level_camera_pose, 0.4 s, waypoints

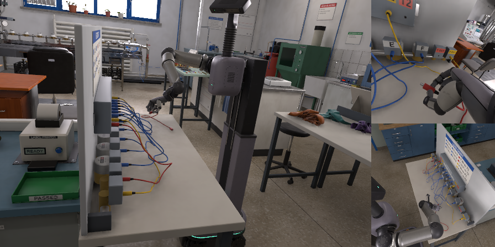R -143 418 1334, -23 86 -45, -89 0 45, 2, tips 15 28 90, 15 47 92, 6 38 53, -8 36 47. Base. Camera 1352, 3 32 95, 99 -10 0
R464605583477586455411500545002t500500500i500500500m500500500r500500500 B500500500

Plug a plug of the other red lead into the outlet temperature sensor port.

R443604597459587472442500582000t502516491i504484489
